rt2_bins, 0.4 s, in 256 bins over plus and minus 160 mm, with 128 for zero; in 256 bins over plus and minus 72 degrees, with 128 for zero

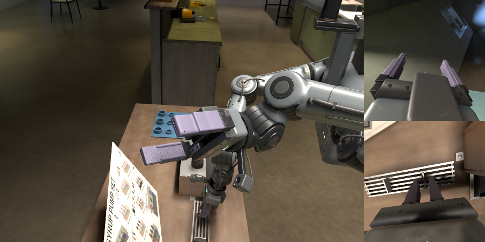R 430 111 836, 25 3 -97, 17 -99 1, 25. L 434 585 1490, 64 74 22, 55 -25 -80, 94. Base. Camera 323 923 1748, 21 -82 -53, -96 -27 3

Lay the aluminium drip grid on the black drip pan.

0 132 129 113 128 128 128 187 128 128 128 128 128 128 0 128 128 128
